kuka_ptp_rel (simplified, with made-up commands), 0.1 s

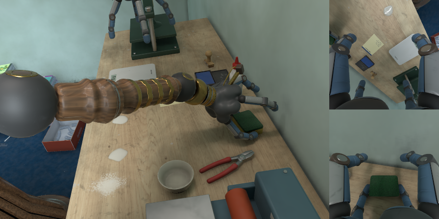R joints 11 76 -112 56 24 -34 -139, 1024 3 904, 81 14 -57, -27 -77 -58, 131, tips 0 -75 179, 73 0 179, 1 75 179, -75 -1 179. L joints 52 86 -81 101 87 -97 54, 706 290 1125, 3 -2 -100, -99 -12 -2, 195, tips 0 110 179, 110 0 179, 0 -110 179, -110 0 179. Torso joints 393. Camera 747 -659 1480, -1 79 -61, 99 -9 -12

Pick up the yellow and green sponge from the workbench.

R: GRIP(124.2)
R: SET_thumb({thumb_x 0.0, thumb_y 2.7, thumb_z 0.0})
R: SET_ring({ring_x 1.7, ring_y 0.0, ring_z 0.0})
